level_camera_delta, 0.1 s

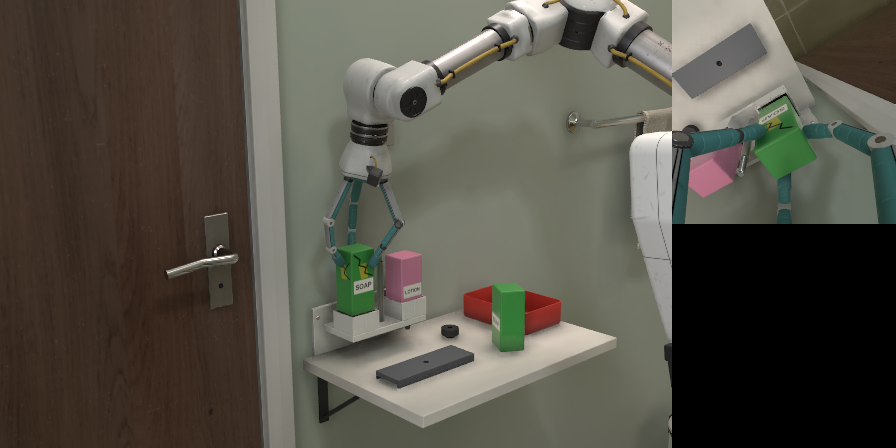R 21 370 1372, -12 98 15, -92 -17 36, 47, tips 0 -29 198, 25 15 199, -26 16 199. Camera 1351, -1 22 98, 100 3 0

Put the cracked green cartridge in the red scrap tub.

R503439500500500499485t500515496i482489494m520487494
